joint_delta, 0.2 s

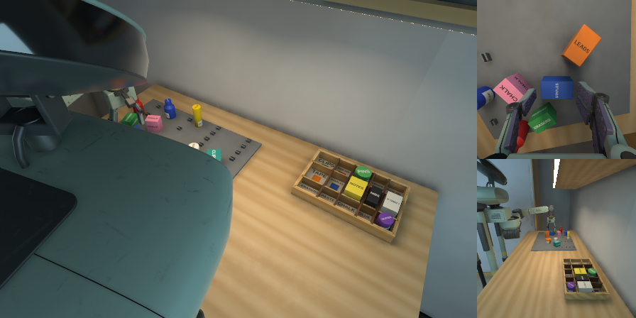R joints -93 103 82 97 76 97 110, 600 352 75, 0 0 -100, -90 43 1, 71. Torso joints 568. Base. Camera 27 -252 677, 66 24 -71, 35 -94 0

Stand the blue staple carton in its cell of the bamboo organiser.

R497489511510512488496500 B500500500
